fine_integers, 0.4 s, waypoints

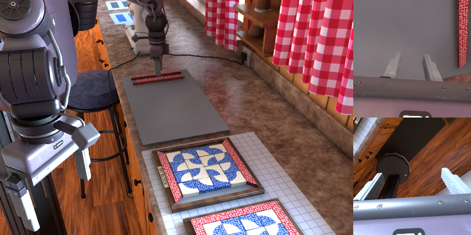R 468 -335 361, 0 0 -100, 0 -100 0, 110. L 136 574 136, -1 4 -100, -35 93 4, 40. Base. Camera 826 -625 762, -39 76 -53, 90 44 -2
46780,-33521,36108,-31409,-2,28,11000,13644,57413,13590,5662,-30837,-619,4039,0,0,0

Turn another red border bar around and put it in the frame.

46797,-33467,36093,-31414,-1,32,11000,5522,70980,13635,11113,-29358,9,4039,-11,10,-2
